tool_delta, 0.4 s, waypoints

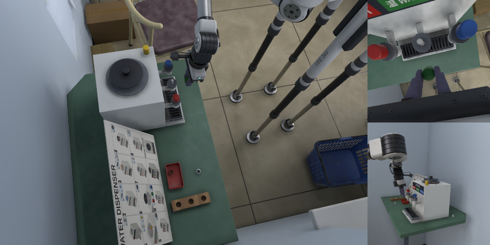R 63 946 534, -20 98 -3, -20 -1 98, 25. Base. Camera 1121, 5 94 35, 100 -5 0

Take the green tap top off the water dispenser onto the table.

R467499590500500500490 B500500500
